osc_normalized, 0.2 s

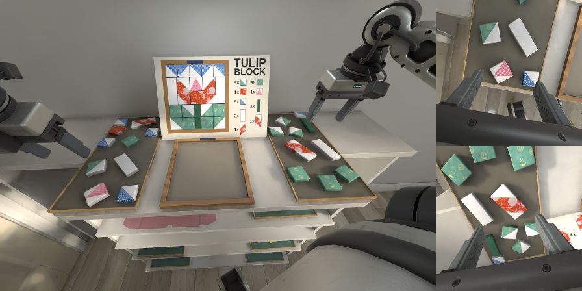R 310 -472 175, 14 -6 -99, 43 90 0, 75. L 473 148 176, 27 -13 -96, -43 -90 0, 75. Base. Head -27 43. Camera 114 -38 410, 65 -34 -68, -46 -89 0

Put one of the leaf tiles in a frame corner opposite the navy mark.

[0.009, -0.007, -0.002, 0.003, 0.001, -0.014, -0.11, 0.007, -0.004, -0.006, 0.007, 0.013, 0.014, -0.11, 0.000, 0.000, 0.000, 0.000, 0.000]
